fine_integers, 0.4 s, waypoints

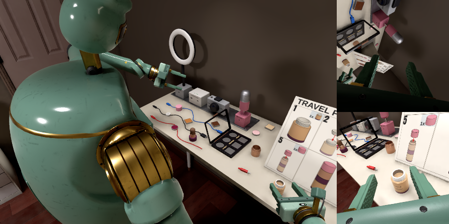R 503 -275 76, 47 84 -28, 87 -49 0, 60. L 469 290 248, 75 -56 -36, 56 24 80, 50. Base. Camera 7 -514 704, 35 75 -56, 87 -48 -9
50305,-27496,7578,-18272,-10663,-13720,5968,46923,29049,24755,14335,13120,2528,4983,0,0,0

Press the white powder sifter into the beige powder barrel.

50300,-27505,7603,-18270,-10663,-13721,5968,46097,32171,20893,11450,18219,1069,4983,23,-13,-5
